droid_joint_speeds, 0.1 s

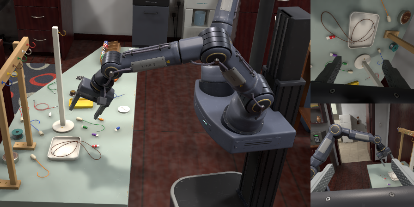R joints -31 -20 -50 100 51 91 85, 320 -251 451, 28 96 -7, 96 -28 2, 110. L joints 4 41 14 70 -18 48 -89, 661 166 166, 40 -26 -88, 90 -8 44, 78. Torso joints 457. Camera 713 1367 924, -21 -83 -52, -98 21 5

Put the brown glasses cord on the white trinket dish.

[0.00, 0.00, 0.00, 0.00, 0.00, 0.00, 0.00, 0.00, -0.11, 0.01, -0.14, 0.03, -0.07, -0.02, 0.24, 0.47, 0.000]
